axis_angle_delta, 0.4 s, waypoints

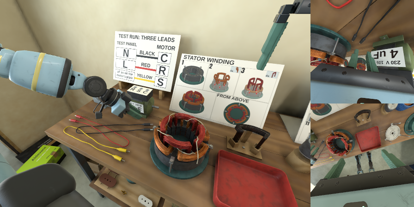R 507 -74 361, 0 0 -100, 0 -100 0, 110. L 530 315 77, 48 -46 -75, 70 71 0, 24. Base. Camera 207 43 435, 70 40 -59, 50 -87 0

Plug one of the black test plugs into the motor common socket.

right position: 0.0 0.0 0.0
left position: 1.9 -2.1 -5.5; rotation: -0.53 -0.49 -0.69 8.5
base: 0.0 0.0 0.0
